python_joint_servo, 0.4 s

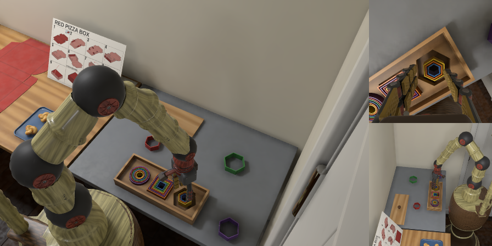R joints 40 -4 44 115 -1 24 0, 318 -240 76, 0 0 -100, -64 -77 0, 57. Torso joints 266. Base. Camera -272 -452 1253, 59 21 -78, 34 -94 0
arm.servo_j([0.693, -0.069, 0.774, 2.007, -0.010, 0.425, 0.007])
arm.gripper.move(0.057)
torso.move(0.266)
base.move(0.000, 0.000, 0.000)

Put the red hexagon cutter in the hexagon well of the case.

arm.servo_j([0.467, -0.064, 0.740, 1.977, -0.007, 0.488, 0.300])
arm.gripper.move(0.072)
